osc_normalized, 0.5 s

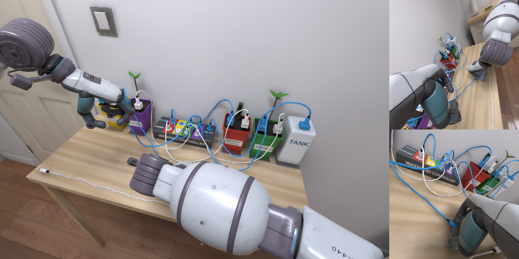R 690 -173 1, 0 0 -100, 88 -48 0, 3, tips 24 41 133, 27 74 135, 9 54 93. L 695 43 237, -3 2 -100, -59 81 4, 13, tips 24 -35 133, 26 -82 135, 9 -54 92. Base. Camera 357 -289 578, 74 18 -65, 25 -97 2

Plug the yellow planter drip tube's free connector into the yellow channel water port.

[0.000, 0.000, 0.013, 0.000, 0.000, 0.000, 1.00, 0.006, 0.074, -0.035, 0.009, -0.064, -0.034, 0.000, -0.005, -0.026, -0.037, -0.242, -0.022, -0.261, 0.177, -0.002, 0.79, 0.000, 0.000, 0.000, 0.000, 0.000, 0.000, 0.000, 0.000, 0.000, 0.000, 0.000, 0.000]
